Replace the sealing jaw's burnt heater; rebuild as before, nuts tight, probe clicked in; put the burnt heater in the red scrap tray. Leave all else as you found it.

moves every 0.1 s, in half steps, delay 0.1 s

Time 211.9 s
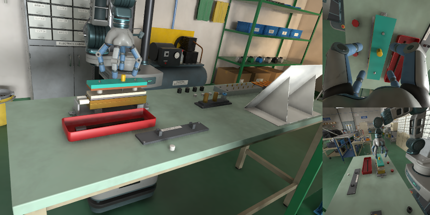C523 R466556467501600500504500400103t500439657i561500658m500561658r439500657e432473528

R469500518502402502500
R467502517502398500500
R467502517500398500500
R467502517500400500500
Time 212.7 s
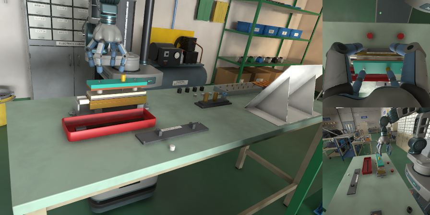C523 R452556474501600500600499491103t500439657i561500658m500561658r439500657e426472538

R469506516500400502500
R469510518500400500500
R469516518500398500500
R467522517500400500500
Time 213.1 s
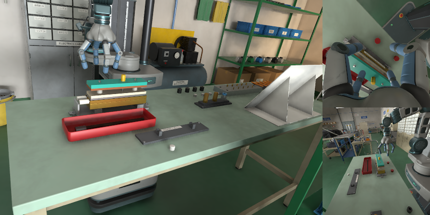C523 R446558478500600500580500559103t500439657i561500658m500561658r439500657e424472543

R469538516500404502500
R472552514500412502500
R482560509500440500500
R491556507500470500500
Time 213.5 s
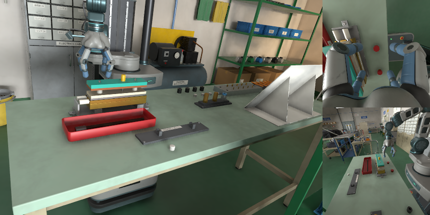C523 R440567481500600500527500596103t500439657i561500658m500561658r439500657e423472545

R498534502
R500512500
hold
hold
hold
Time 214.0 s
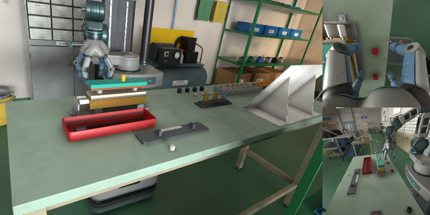C523 R439573481500600500520500598103t500440657i561500658m500561658r439500657e424472542

R500528498t500512500i488500500m500488500r512500500
R503558496
R503572494t500512500i488500500m500488500r512500500e509512455
R500568498t500512500i488500500m500488500r512500500
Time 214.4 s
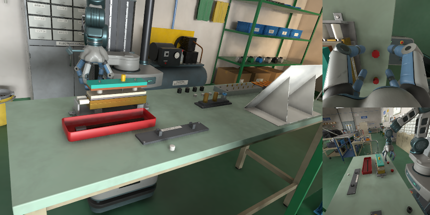C523 R439580481500600501520499598083t500450657i552500658m500552658r448500657e425472538

R500554502t500511500i488500500m500488500r512500500
R502538498t500509498i485500497m500485497r515500497
R500520498t500503500i496500500m500496500r504500500
Rt500509498i486500496m500486496r513500496
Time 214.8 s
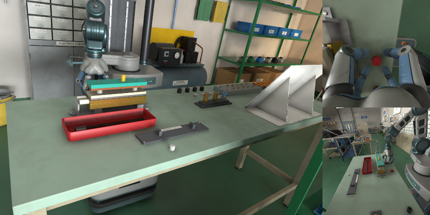C523 R439591480500600500520500598057t500462657i538500657m500538657r462500656e427475530

Rt500519493i473500489m500473489r526500489
R500500500t500503500i494500499m500493499r506500499
Rt500492502i510500503m500510503r490500503
Rt500501505i511500506m500512506r488500506
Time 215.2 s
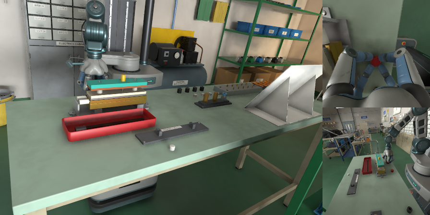C523 R439591480500600500520500598032t500472654i523500653m500523653r476500652e427475530

Ri507500503
Rt500511500i503500501m500503501r497500501
Rt500503499i499500500m500499500r501500500
R502500500500498500500t500503498i491500498m500491498r509500498
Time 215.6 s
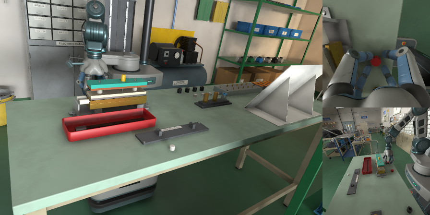C523 R439591480500600500520500598040t500476657i534500657m500534657r465500657e427475530

Rt500504500i496500500m500496500r504500500
Rt500503501i489500501m500489501r511500501
Rt500502501i491500501m500490501r509500501
R500488500t500503501i490500501r511500501
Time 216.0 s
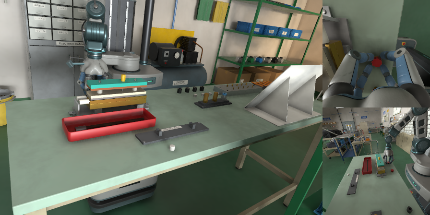C523 R439591480500600500519500598029t500479657i527500657m500527658r472500657e427475530

R500468500t500505498i496500497m500495497r504500497
R500448500t500512494i490500493m500488492r510500493
R500438500t500516491i482500488m500481488r517500489
R500426500500496500500i482500490m500480489
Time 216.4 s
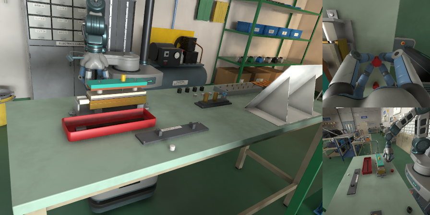C523 R439583481500600500519500598024t500480657i522500656m500523657r478500656e426474534

R500412500500492500500i483500491
R501402496502488500500i484500492
R504400488502486500500
R514416472502486500500
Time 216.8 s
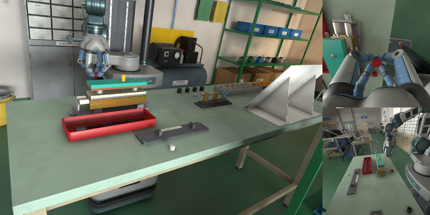C523 R439565480500600500513500599023t500481656i521500656m500523656r479500655e423472544

R526440447500486500500
R535466426502488500500
R541486417502488500500
R540500421500490500500
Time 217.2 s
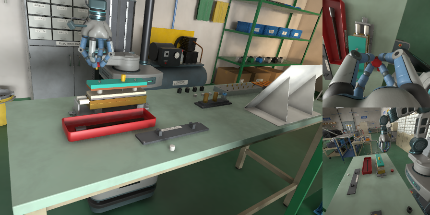C523 R445553469500600500504500600023t500481656i521500656m500523656r479500655e425472539

R535508430498490500500
R526516449
R515526470498496500500
R506524489
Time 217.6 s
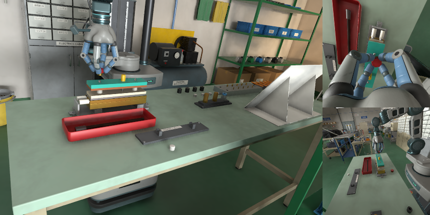C523 R452556456500600500498500600023t500481656i521500656m500523656r479500655e431474524

R500514498
hold
hold
hold
R500504500
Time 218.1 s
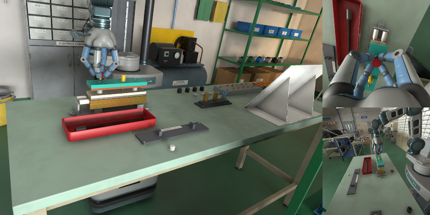C523 R452558455500600500497500600023t500481656i521500656m500523656r479500655e431474522

R502508500r515500492
R502510500
R500508500500506500500
R500506500500544500500
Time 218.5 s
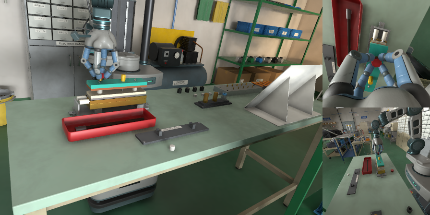C523 R452560455500600500497500600023t500481656i521500656m500523656r479500655e432474522

R500504500502584500500e496504497
R500504500502606500500
R498504502500610500500
R500504500500610500500
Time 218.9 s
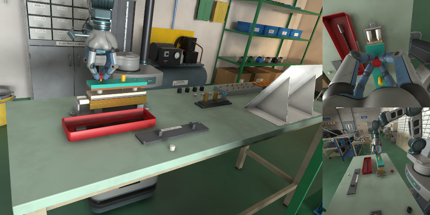C523 R452560455500600500545500589023t500481656i521500655m500523656r479500655e431475521

R500504500502610500500
R500504502502610500500t500515492i485499492r514499493
R500504502500610500500
R500504502500610500500
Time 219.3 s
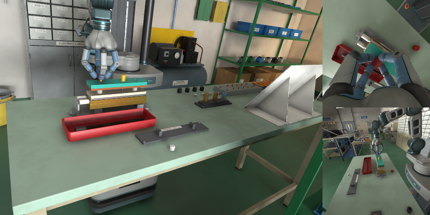C523 R452560455500600500595500532023t500481656i521500655m500523656r479500655e432474521

R498504500502612500500
R500504500502612500500e499504496
R500504500500610500500
R500504502500610500500
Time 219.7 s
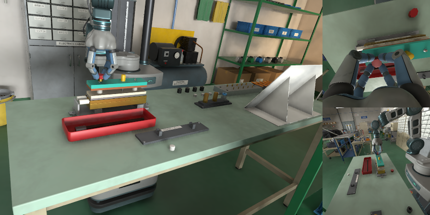C523 R452560455500600500589500455023t500481656i521500655m500523656r479500655e432474521

R500504500500610498500
R500504500500610498500
R500504500500610500500
R500504500502610500500
